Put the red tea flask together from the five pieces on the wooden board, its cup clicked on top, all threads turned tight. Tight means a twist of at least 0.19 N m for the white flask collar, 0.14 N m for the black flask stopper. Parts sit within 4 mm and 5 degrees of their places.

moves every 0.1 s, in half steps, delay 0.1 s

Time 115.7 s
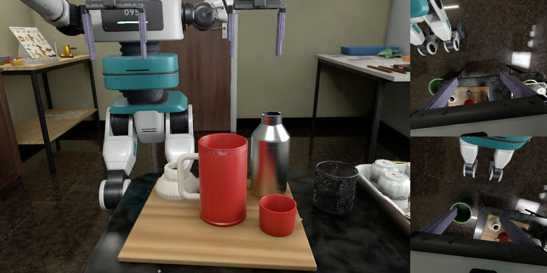C520 R439522465500600500600500504128e365465472 L536523483500600500600500504128e570465549

hold
B505500500
B516500500
B531500500
B544500500
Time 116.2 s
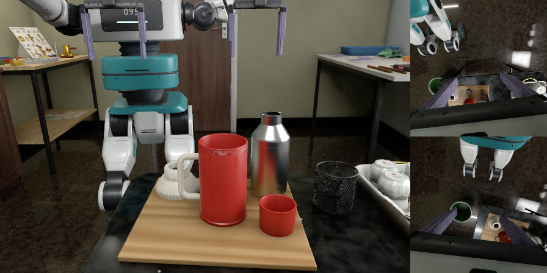C520 R439522461500600500600500504128e365465469 L536523479500600500600500504128e570465546

B552500500
B555500500
B553500500
B546500499
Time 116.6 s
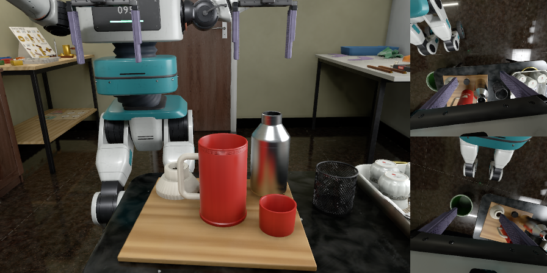C520 R440522438500600500600500504128e366465447 L537523455500600500600500504128e571465524

B535500499
B520500500
hold
hold
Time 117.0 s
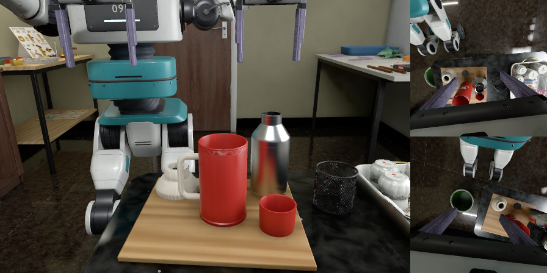C520 R441522424500600500600500504128e366465431 L537523441500600500600500504128e572464508

hold
hold
hold
hold
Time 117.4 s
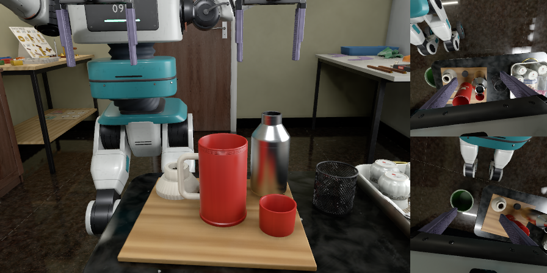C520 R441522425500600500600500504128e366465432 L537523442500600500600500504128e572465509

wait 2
L503500499500498500500
L507502500499496502500
L513504499498494503500e505516510
L516506498498494506500e507520512
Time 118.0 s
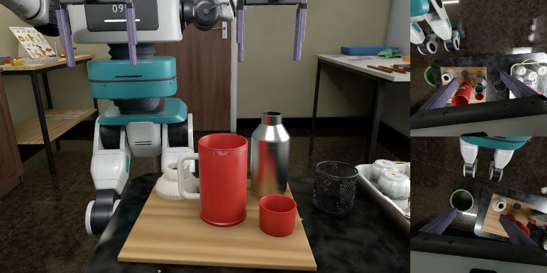C520 R441522425500600500600500504128e366465431 L539523442499600499600501506128e572466509

L516508498498492506500e508524510
L517510499498492506500e508526510
L518514497498492506500e508530510
L518516495497492508500e509538508
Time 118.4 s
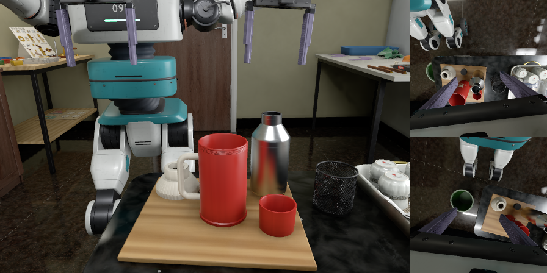C520 R441522425500600500600500504128e366464431 L542525442494600498599506512128e574471511

L514520493499492509500e509542504
L509522489499494509500e508542495
L504524486499496509500e508548488
L501524484500496507500e506546483
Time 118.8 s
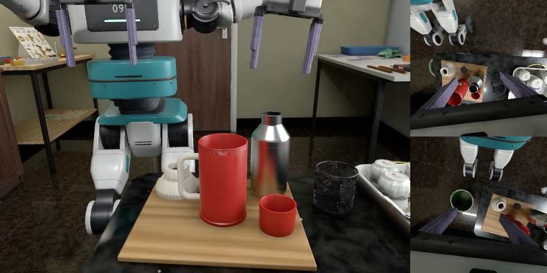C520 R441522425500600500600500504128e366465431 L545530440487599496598514517128e576480512

L496524481500498507500e505542474
L491524477501502506500e502542471
Re499498502 L487522472502504504500e501538462
L485518469501506503500e498530458
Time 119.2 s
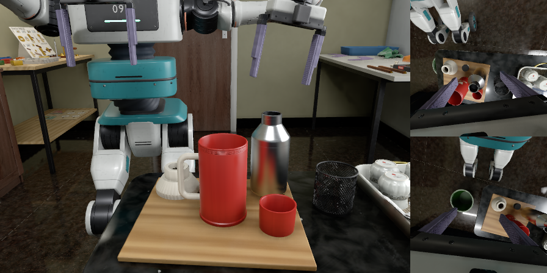C520 R441522425500600500600500504128e366465431 L544535435482598497597519518128e577490507

L481514464500508500500e496524450
L478512467502508497500e495516449
Re502500501 L480506468502510494500e493506452
L485502469501510491500e493496452
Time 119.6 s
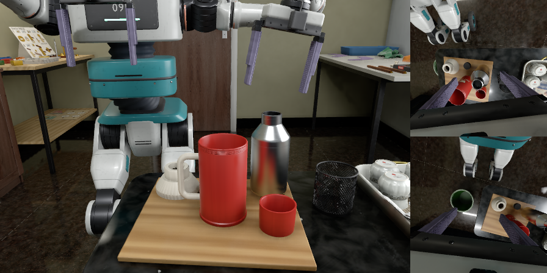C520 R441522425500600500600500504128e366464431 L539538428482598499598518512128e576496497

L486498470499508490500e490494456
L490496472499508490500e492492461
L493494474499508490500e491486463
L495492475499506490500e492486469
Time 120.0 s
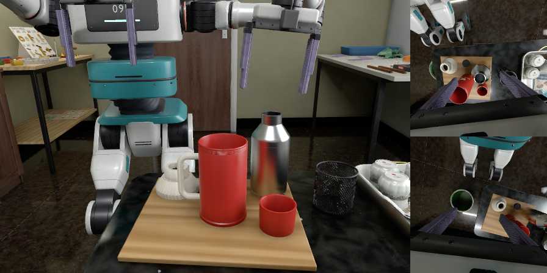C520 R441522425500600500600500504128e366464432 L537538421490599501599510505128e574494487

L496492481499504490500e493486474
Re497498501 L498492484499504490500e492484478
L499492487498504492500e492484483
L499492490499502494500
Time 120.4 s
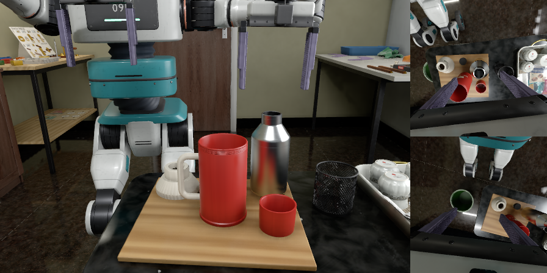C520 R441522425500600500600500504128e366464432 L536536417498600501600502501128e572491480

L502496494499500497500
L501498498
hold
hold
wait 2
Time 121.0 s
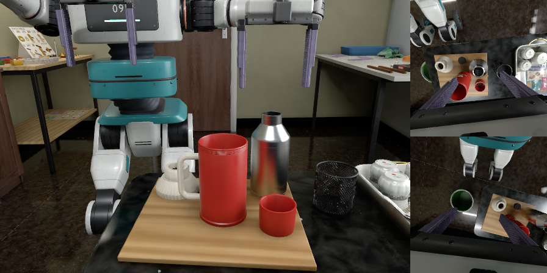C520 R441522425500600500600500504128e366464432 L536535416500600500600500501128e571490479

hold
L499502502
hold
L500500500
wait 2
L500518500499474497484
L500536500499450497460
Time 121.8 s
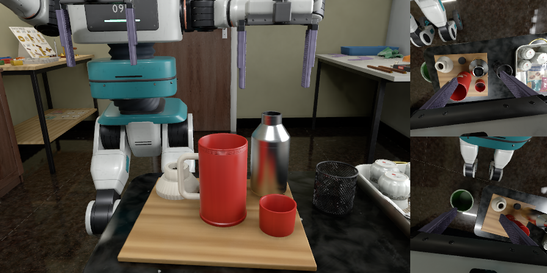C520 R441522425500600500600500504128e366464432 L536535416500600500600500501128e571490479

L502540501500444500460
L502536501500448500460
L501536498500450500476
L500534500499452502500
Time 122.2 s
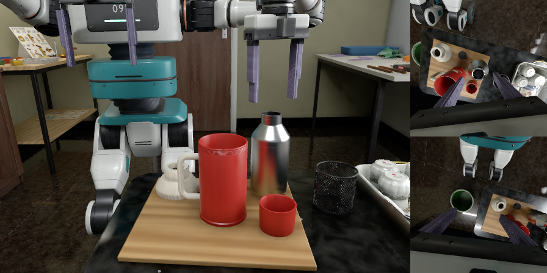C520 R441522425500600500600500504128e366464432 L536543416501600500592499539088e572492480

L500522500499470502500
hold
hold
L500500500
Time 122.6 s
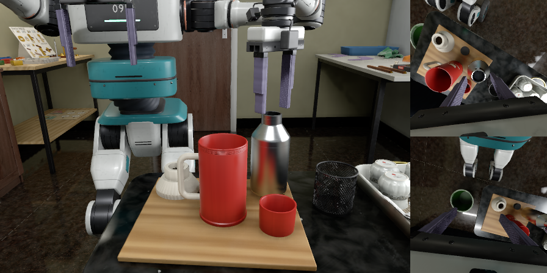C520 R441522425500600500600500504128e366464432 L536548416500600500580500559069e572494481

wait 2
L500514500
L502528501
L502534501e502498504
L500528500e501498503
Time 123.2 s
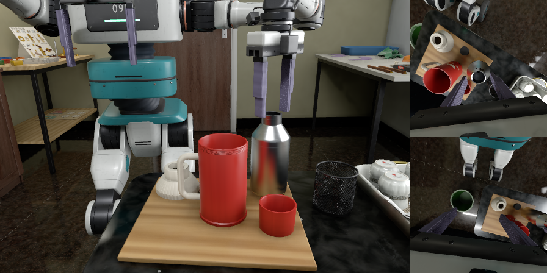C520 R441522425500600500600500504128e366464432 L536551416500600500581500559069e572494481

L498516499
hold
hold
L500498500500500500467
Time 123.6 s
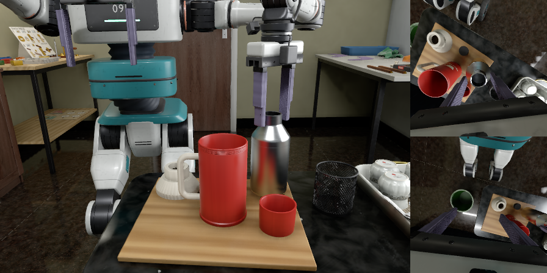C520 R441522425500600500600500504128e366464432 L536555416500600500581500559069e572494482

hold
hold
L500500500
hold
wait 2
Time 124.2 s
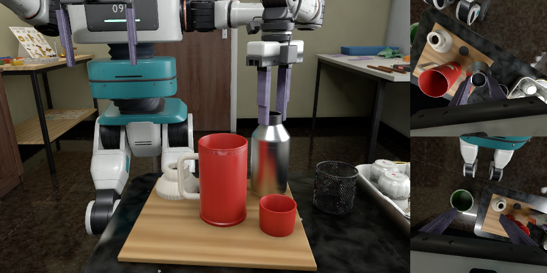C520 R441522425500600500600500504128e366464432 L536555416500600500581500559046e572494482

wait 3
L500476500
L500448500
L500422500
L500406500
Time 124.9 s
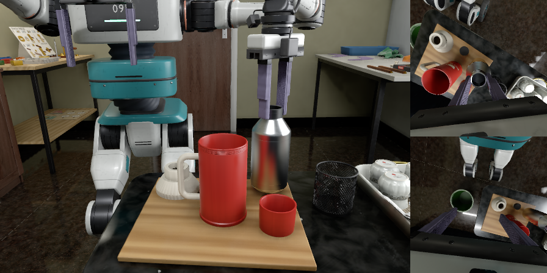C520 R441522425500600500600500504128e366464432 L536550416500600500581500559046e572493481

L498400499
L495400497
L485402490e482450469
L471408479e475434465
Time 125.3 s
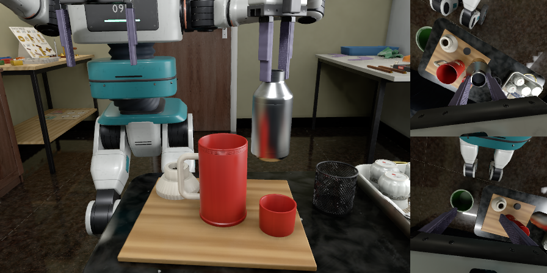C520 R441522425500600500600500504128e366464432 L536528416500600500581500559046e570488477

L455420466e465430458
L443434456498500499500e455428455
L435446449e447428454
L429458445e438428456
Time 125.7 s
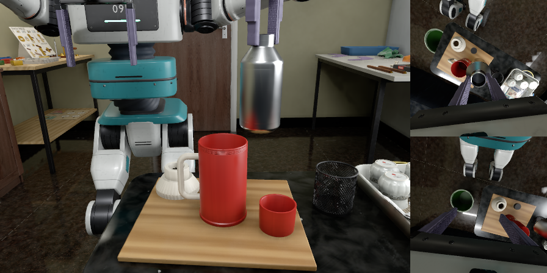C520 R441522425500600500600500504128e366464432 L527510409500600501581499559046e562473467

L426478441e434438458
L430494443e437460457
L448512459
L467526477
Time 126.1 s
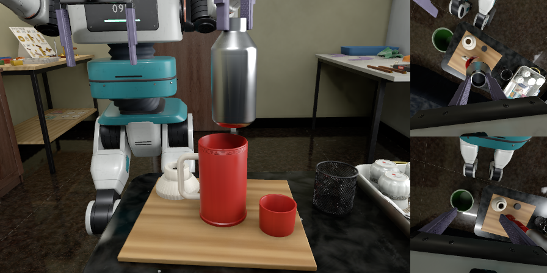C520 R441522425500600500600500504128e366464432 L511505396501600500581499559046e548460457

L488520490
hold
L500498500
hold
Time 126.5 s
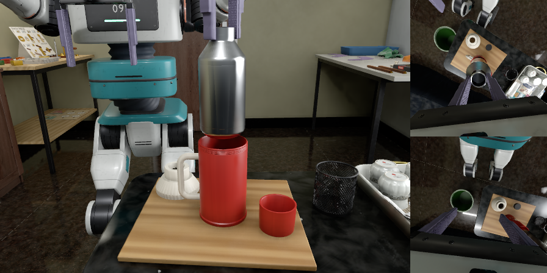C520 R441522425500600500600500504128e366464432 L507508393500600500581500559046e546461454

L500502500
L500522500
L503546499
L503560499
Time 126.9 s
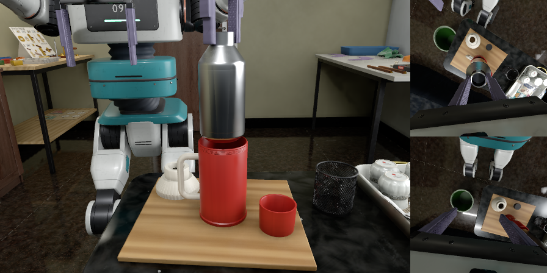C520 R441522425500600500600500504128e366464432 L507512393501600499581500559046e546462454

L500566500
L500568500e512522500
L500568500e510520499
L500566500e510524499
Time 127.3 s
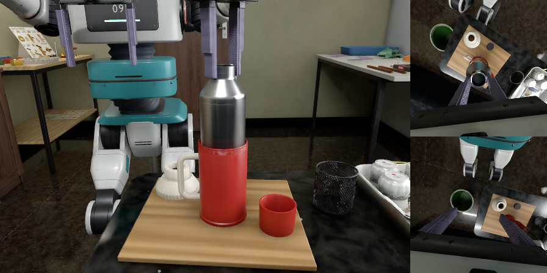C520 R441522425500600500600500504128e366464432 L507527393501600500581500559046e549467454

L502566501e508526498
L502566501e507526497
L500566500
L499558502
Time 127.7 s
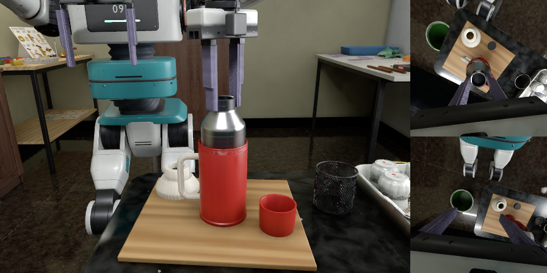C520 R441522425500600500600500504128e366464432 L507542393500600500581500559046e551473454

L500548500
L500534500
L500524500500500500524
L500512500
